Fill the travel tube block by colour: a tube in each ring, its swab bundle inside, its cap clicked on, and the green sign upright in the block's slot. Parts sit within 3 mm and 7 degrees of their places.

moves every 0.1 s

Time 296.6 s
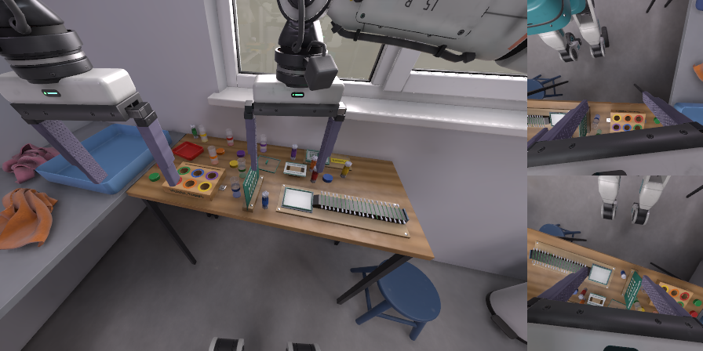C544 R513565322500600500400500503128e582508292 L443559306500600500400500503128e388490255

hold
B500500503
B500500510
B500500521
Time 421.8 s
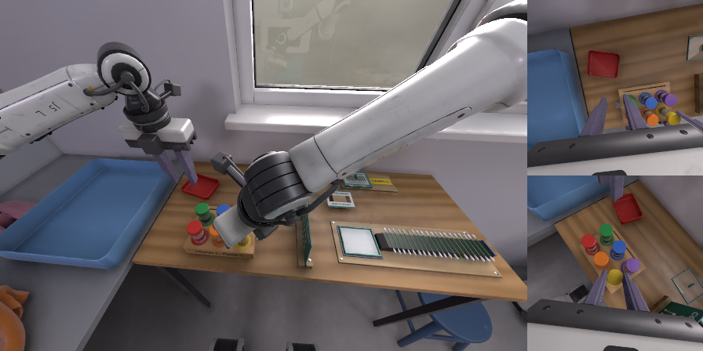C544 R486598305471591531573500568036e568497289 L448586332501600508600500492038e389539283

R500510500
R500509500
R500509500
R501511500
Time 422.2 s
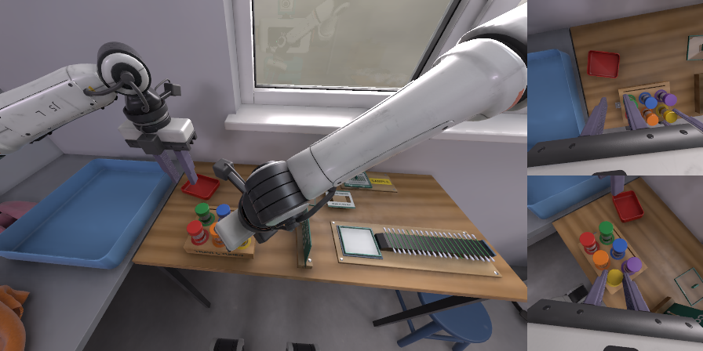C544 R486602305471590531573500568036e567498290 L448586332501600508600500492038e389539284

R501512500
R501512500
R501513500
hold
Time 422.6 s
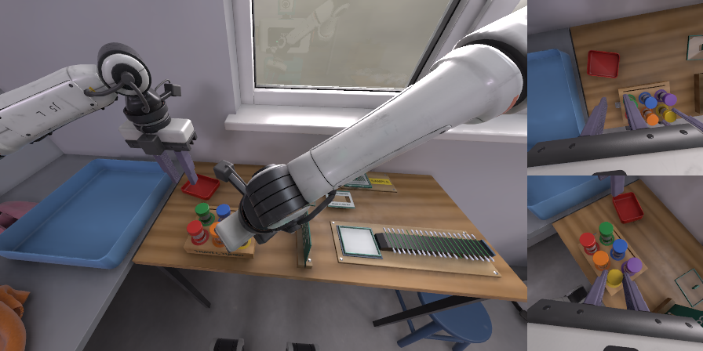C544 R485602306470590533573500568036e567499291 L448586332501600509600500492038e389539284

hold
R502506499
R503501499498500499510 L499501501
R502499499498500499509
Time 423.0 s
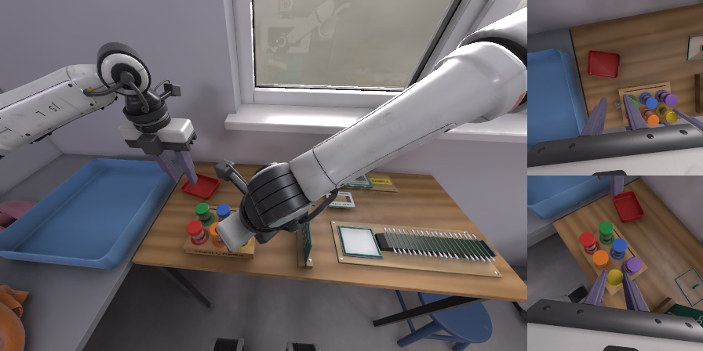C544 R486602305470590531573500568036e568499290 L448586332501600508600500492038e389539283

hold
R500500500
hold
hold
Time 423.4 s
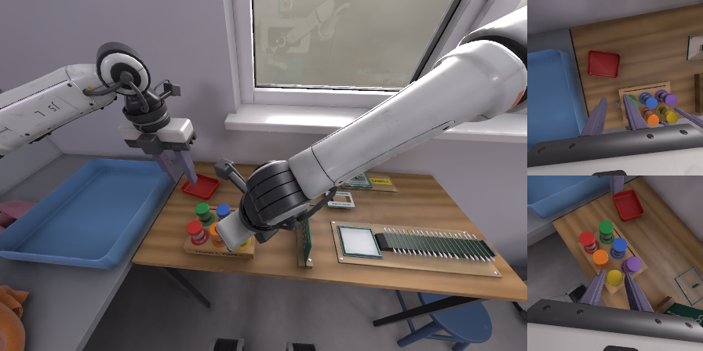C544 R486602305471591531573500568045e568499290 L448586332501600508600500492038e389539283

hold
hold
R500498500
R501490500e502492495
R503481502
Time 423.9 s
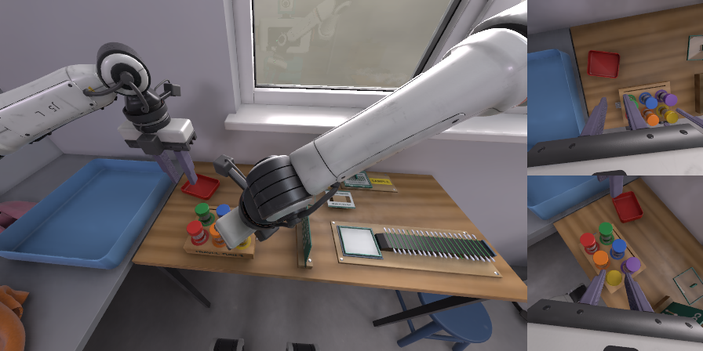C544 R486600305471591531573500568045e568497289 L448586332501600508600500492038e389539283

R514477507
R527476512500500500503 L502500500
R537477516 L510499497
R543480519500500500506 L520498494
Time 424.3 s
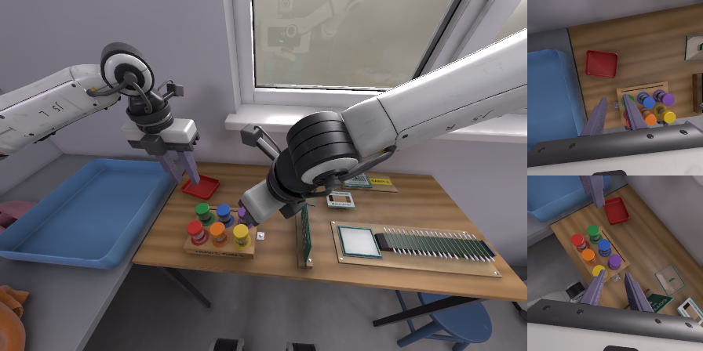C544 R499588311471591531573500568045e583494284 L451586331501600508600499492038e390539284

R546483521e548503479 L532497491
R547486521500500499510e545506478 L542497488e525493519
R548488521e542511479 L547497486e529490520
R548489522500500500504e539514478 L548497485e532488519
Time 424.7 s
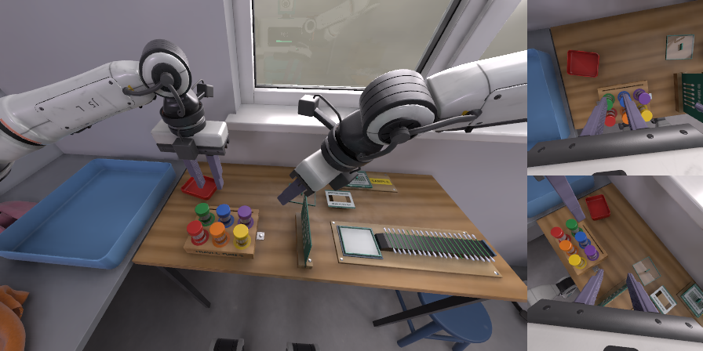C544 R520582321471591531573500568059e604497275 L470584326501600509600500492038e400536292

R548490522 L548497485500500500500e534490518
R548491521500500499500 L548497486e537493517
R548493522 L548498486
R548495522 L548498486e540488512
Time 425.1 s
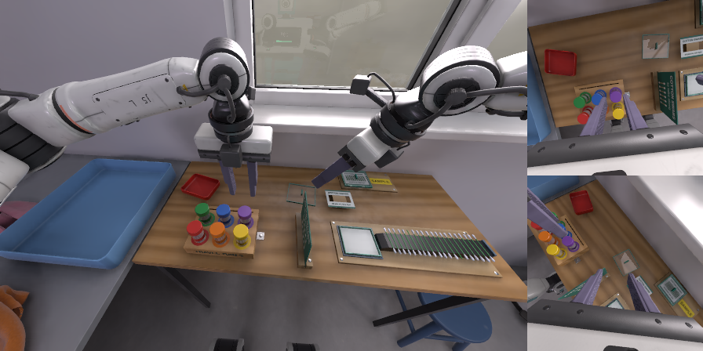C544 R541578331471591531573501568059e619505266 L491583320500600508600500492038e416532300

R548497522 L548498486e539481508
R548498522 L547498485
R546502521 L547499486
R541507518 L548500486
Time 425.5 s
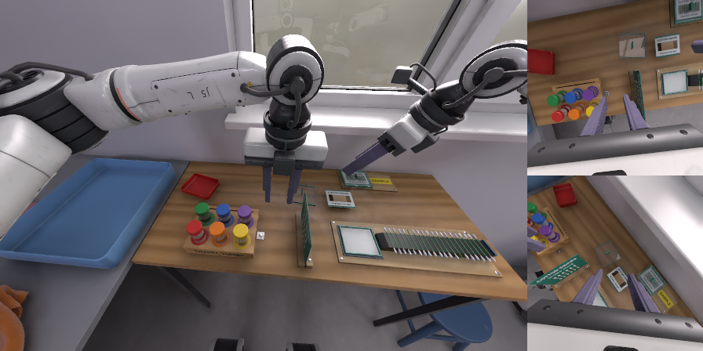C544 R562578340471591530573501568059e626512260 L512582314500600508600501492038e435526303

R527511512 L545503487
R512512506e502503499 L539505488
R504509503e500499500 L525506492
R501504501 L512507496
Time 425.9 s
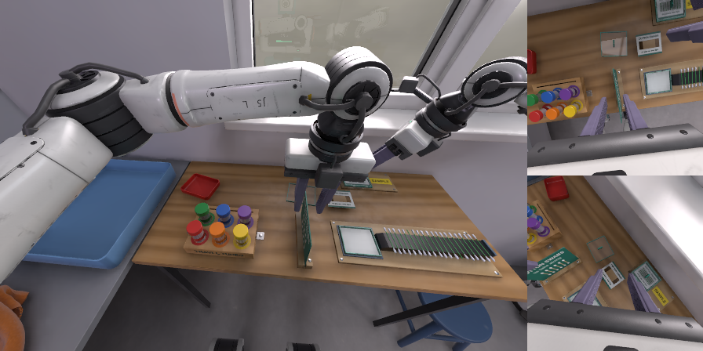C544 R567583343471591531573500568059e627515260 L527585310500600508600501492038e451526303

L505506499
L502503500
L501501500
hold
hold
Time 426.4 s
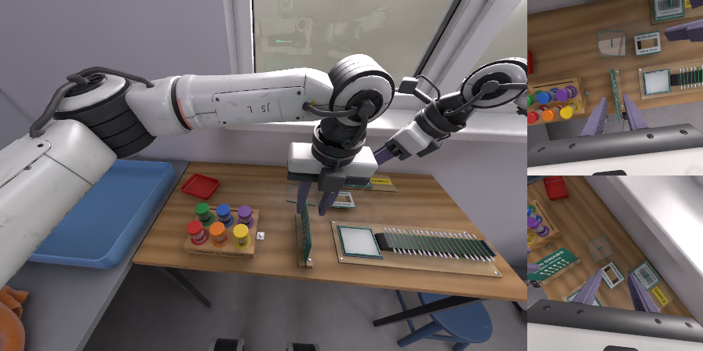C544 R567583343471591531573500568059e627514260 L528586310501600509600500492038e453527303

L501506501500499500500
L503513501
L503516501
L502517501
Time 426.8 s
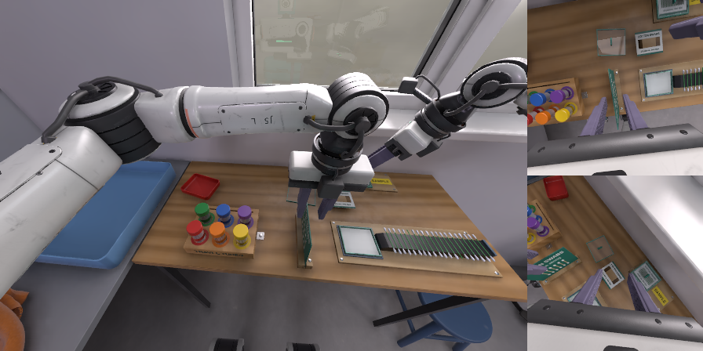C544 R567583343471591531573500568059e627514260 L529591310500600508600500493038e453529303

L501515500
L500512499500500500462
L500507500
hold
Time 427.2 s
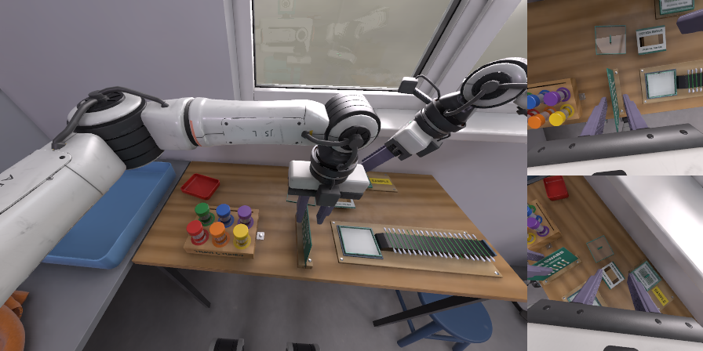C544 R567583343471591531573500568059e627514260 L529596310500600508600500493029e453532303

hold
L500500500
hold
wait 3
L500489500
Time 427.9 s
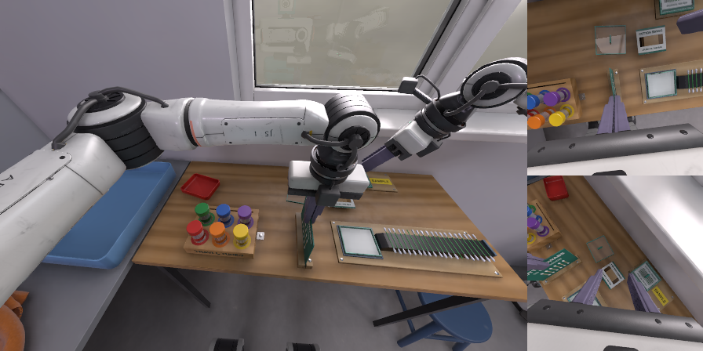C544 R567583343471591531573500568059e627514260 L529596310501600508600500493001e453532303

L500476500
L501466499
L500463500
L495468502501504500500
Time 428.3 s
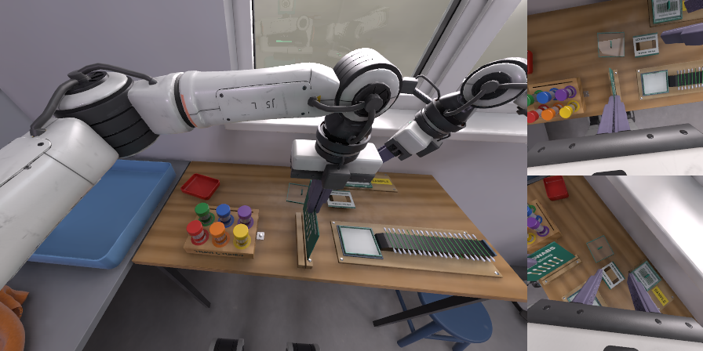C544 R567583343471591531573500568059e627514260 L529583310501600509600500493001e454525302

L490475504501509500500
L485478506501514500500
L481480507501517500500
L480482508501518500500
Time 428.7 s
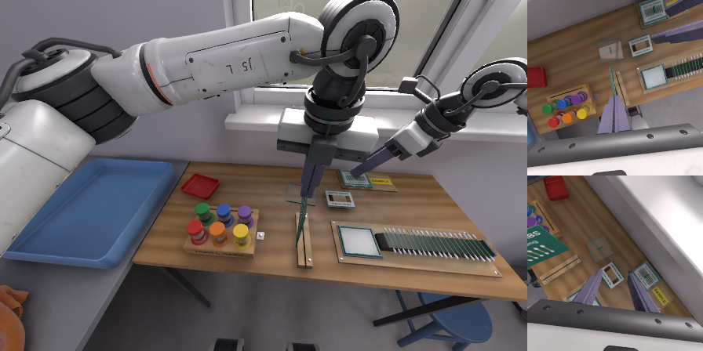C544 R567583343471591531573500568059e627514260 L523572312503599510596500473001e447521302

L480483508501519500500e476486498
L480484508501519499500e475486497
L480485508501518499500
L480487508501518500500
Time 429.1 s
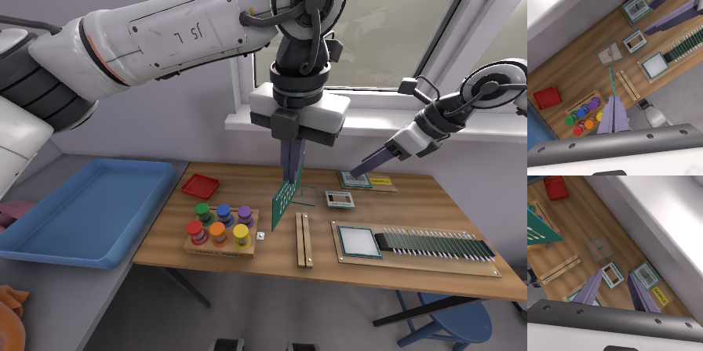C544 R567583343471591531573500568059e627515260 L515566315506599511587500450001e437517301

L480488508501518500500
L480490508501519499500
L480491508501519499500
L480492508501518499500
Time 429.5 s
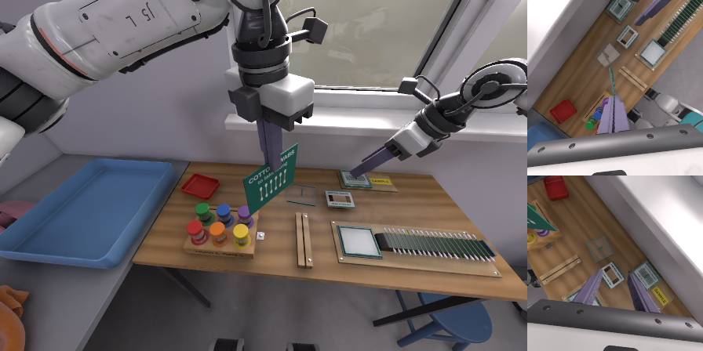C544 R567583343471591531573500568059e627514260 L505560319511599510566500425001e427518300

L480493507501518499500e479499495
L480496508501518500500e478495493
L480497508501519499500e480499494
L481500508500519499500
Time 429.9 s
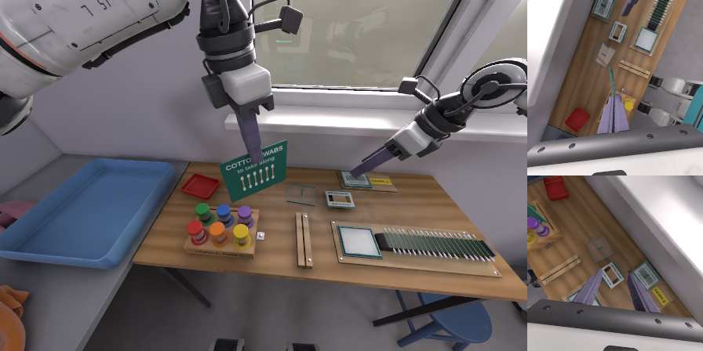C544 R567583343471591531573500568059e627514260 L496558322515599508543500410001e418518298

L480503508500518499500
L480507508500518499500
L480512508500519499500
L480522508500519499500
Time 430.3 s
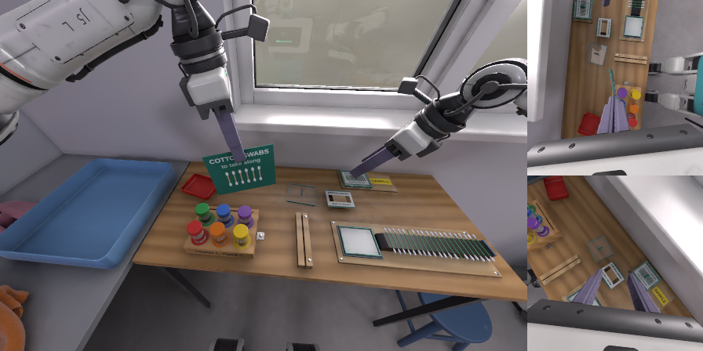C544 R567583343471591531573500568059e627514260 L487561326519598503516500401001e410523296

L481531508500517499500
L485541506500513499500
L490545504500509499500
L495537502501505500500
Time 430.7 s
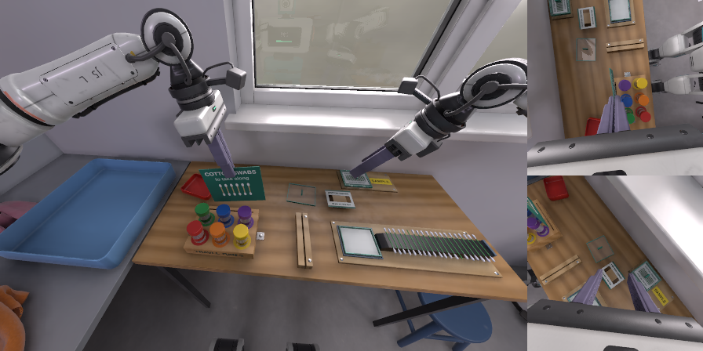C544 R567583343471591531573500568059e627514260 L480578328521598498495500400001e404534294

L499524500
L500512500
L500505500
L500501500
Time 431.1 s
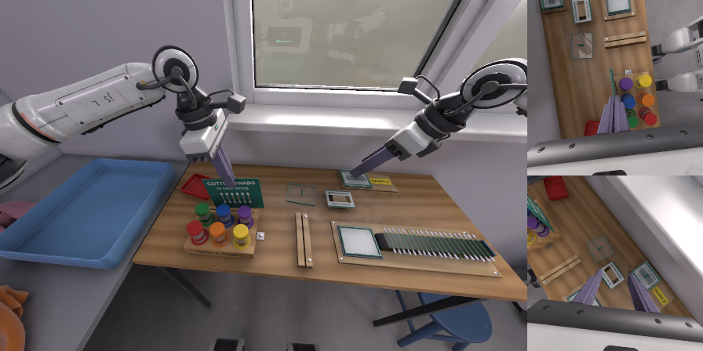C544 R567583343471591531573500568059e627514260 L480585328520598499493500400001e402537293

hold
hold
L500503500
L499506500
L497505500
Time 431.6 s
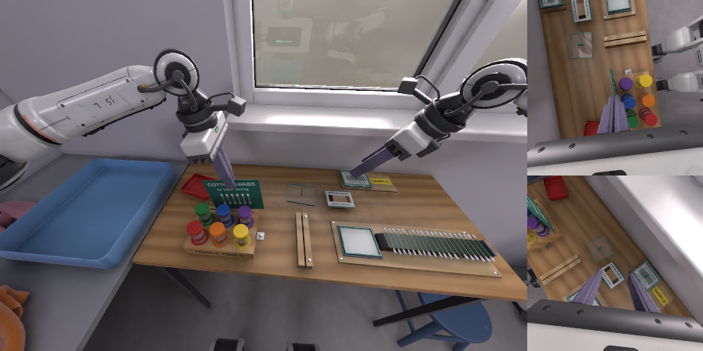C544 R567583343471591531573500568059e627514260 L480586328520598499493500400001e402538293

L494503499
L492503499
L492503499499501500500
L492503499
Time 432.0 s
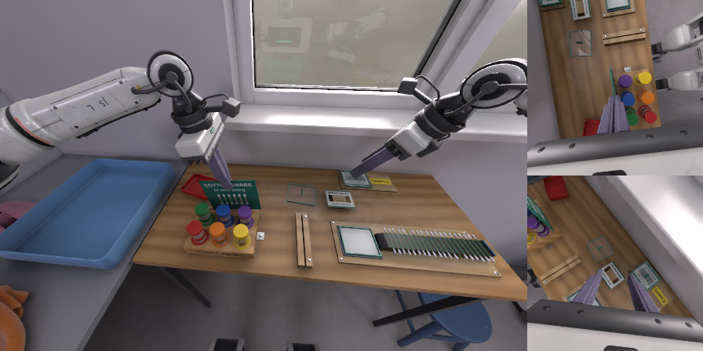C544 R567583343471591531573500568059e627515260 L478586328520598499493501400001e400538292

L492503499
L491503499
L491502499
L492501498
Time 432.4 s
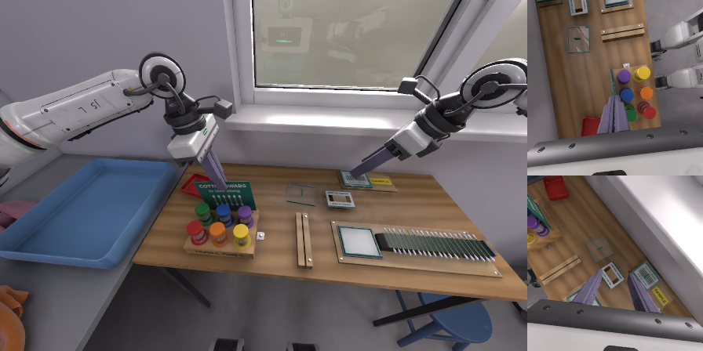C544 R567583343471591531573500568059e627514259 L474587328520598499492500400001e398539290

L492502498
L493502501499499501500
R500500500 L496503502499499503500
L501504502500500506500
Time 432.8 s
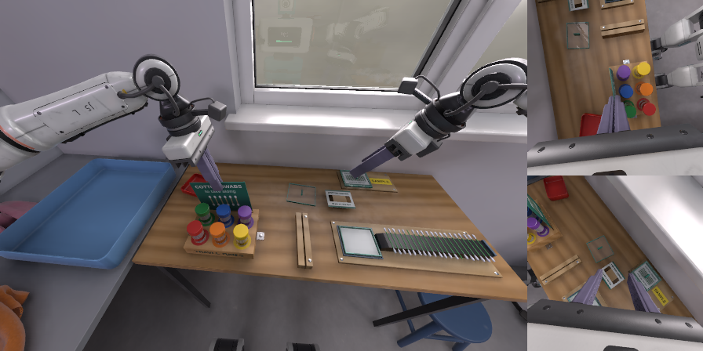C544 R567583343471591531573500568059e627514260 L471588328519598499493500400001e396539289

L504505501500500508500
L504506501500500507500
L503506500500500506500
L502504500
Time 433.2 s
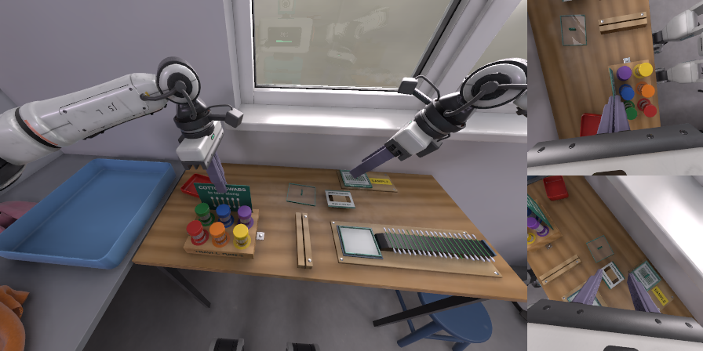C544 R567583343471591531573500568059e627514260 L474590328510599499493500400001e402538293

hold
hold
hold
L500502501500500501509
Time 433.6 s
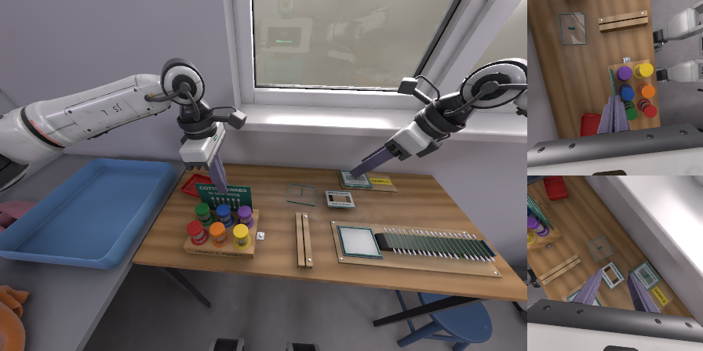C544 R567583343471591531573500568059e627514260 L474591328509600499493500400001e403538294

L501505502
L501505502499500501500
L501504502
hold
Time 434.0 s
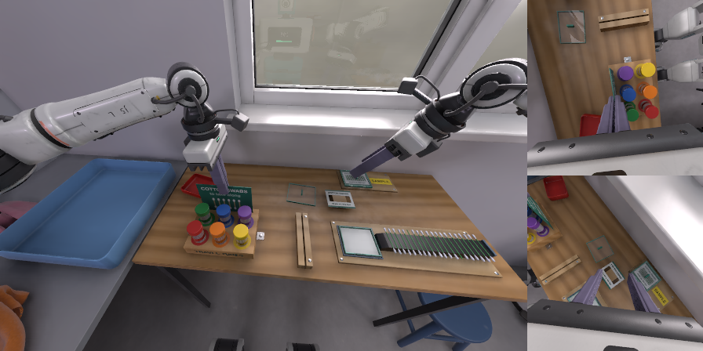C544 R567583343471591531573500568059e627515260 L474593329508600498493498400002e404538294

L501501501500500500509
hold
L500501500
hold
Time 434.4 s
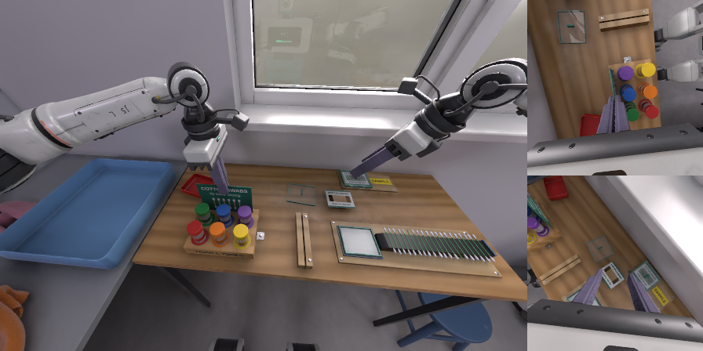C544 R567583343471591531573500568059e627514260 L474593329508600497493498400002e404538294

hold
L501501500501500500522
hold
L500500500
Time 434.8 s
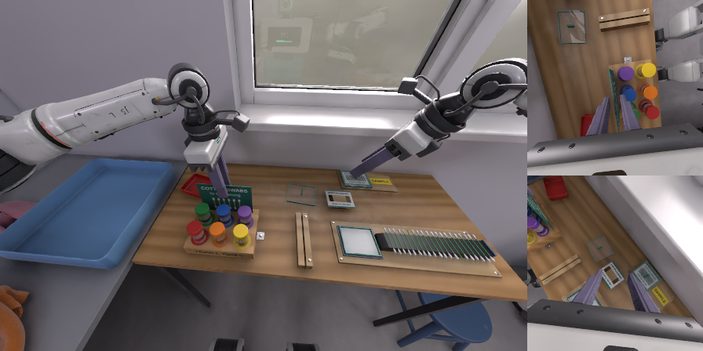C544 R567583343471591531573500568059e627514260 L474593329508600498493499400024e404539294

hold
L500498500
L500490500
L500480499500500500505
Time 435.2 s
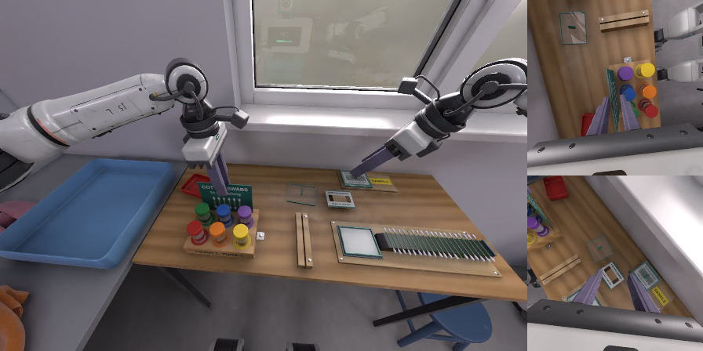C544 R567583343471591531573500568059e627515260 L474590329508600498493499400024e404538294

L500468495
L499460489501500500540
L498460480501500500540e493476494
L498465474500500500540e491471491
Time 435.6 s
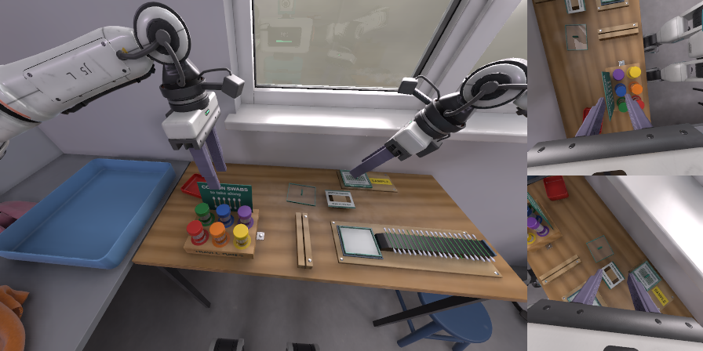C544 R567583343471591531573500568059e627514260 L474573322509600500493500400058e403529293

L498476477500500500522e493477492
L499487484
L499495491
L499498496
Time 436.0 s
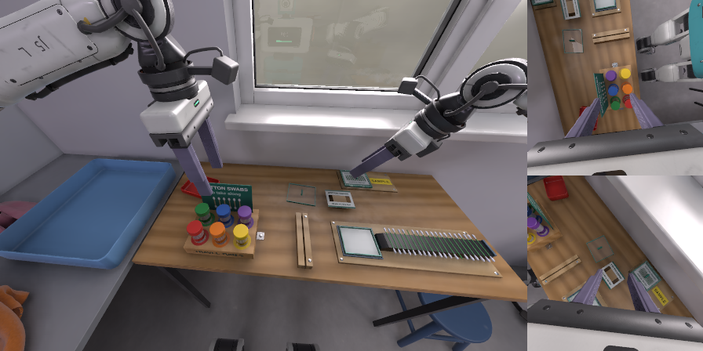C544 R567583343471591531573500568059e627514260 L473568316509600500493501400069e401523291

L500499499
hold
hold
L501506508500500500488
L501513517500500500468
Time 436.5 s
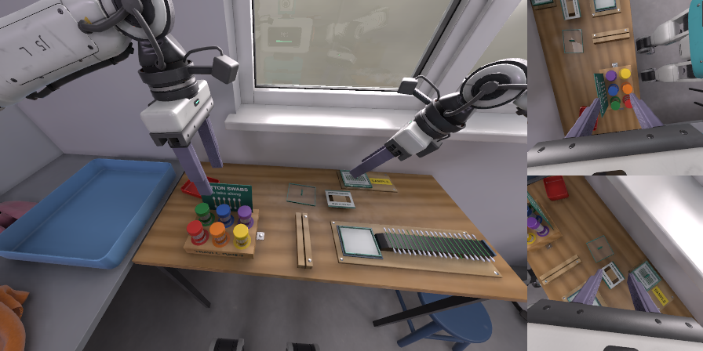C544 R567583343471591531573500568059e627515260 L474569317509600500493500400069e401524291

L501524523
L501533525
L502539520500500500500
L501539511
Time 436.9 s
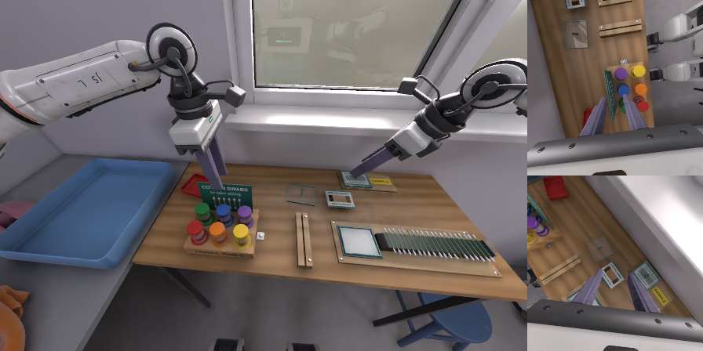C544 R567583343471591531573500568059e627514260 L474582327509600499493499400037e403530293

L500531505
L500520502
L500510500
L500504499
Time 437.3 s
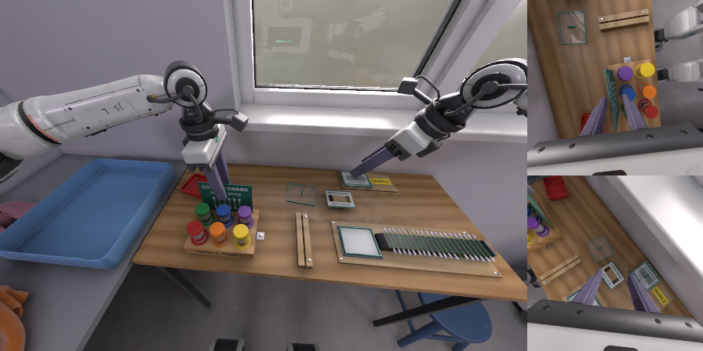C544 R567583343471591531573500568059e627514260 L474592328509600499493500400037e403535293

hold
hold
L500500500500500500462
hold
hold
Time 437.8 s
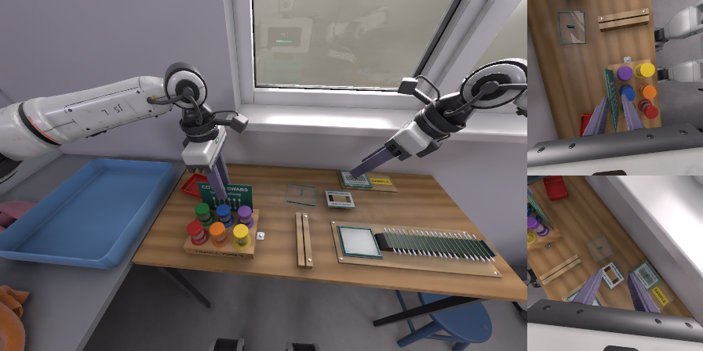C544 R567583343471591531573500568059e627515260 L474592328509600499493500400031e403535293

hold
hold
hold
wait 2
L500498500
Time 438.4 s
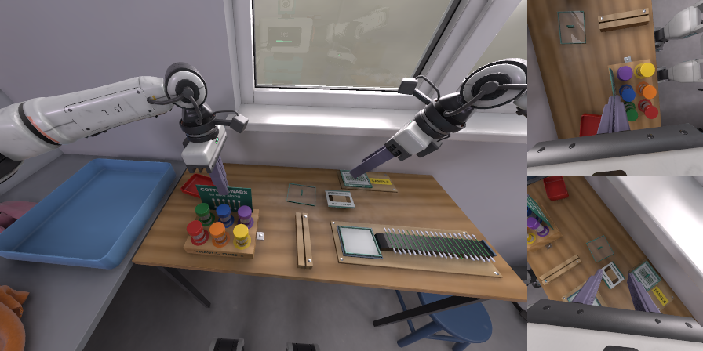C544 R567583343471591531573500568059e627515260 L474592328509600499493500400001e403535293

L500496500
L499496500
L498497500
L498498500
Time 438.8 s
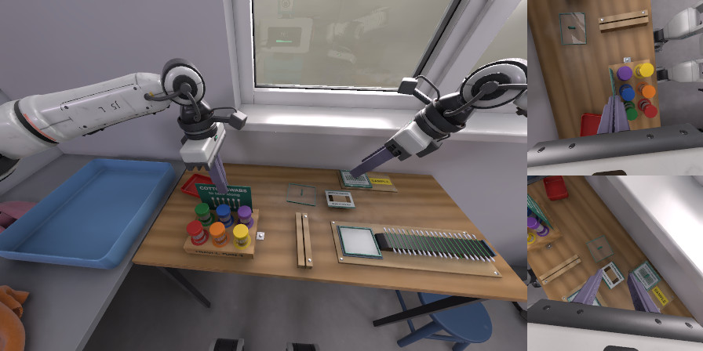C544 R567583343471591531573500568059e627514260 L474591328509600499493500400001e402535293

hold
hold
L500502501500500501509
L502505502499500501500
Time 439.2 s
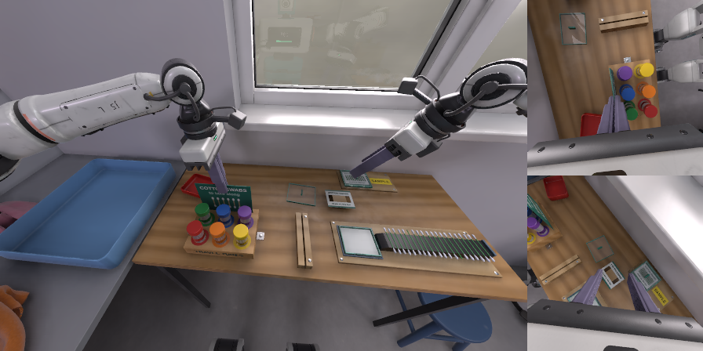C544 R567583343471591531573500568059e627514260 L474591328510600499493500400001e402535293

L502506502
L501504502
L500501501500500500509
L500501501
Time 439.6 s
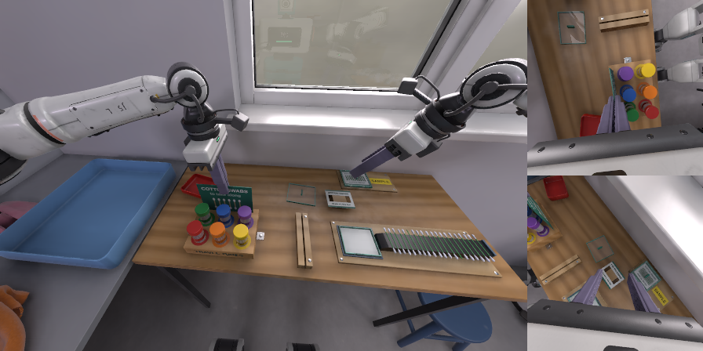C544 R567583343471591531573500568059e627515260 L474592329509600498493498400002e403535294

L500501501500500500509
hold
hold
hold
L500501500501500500522
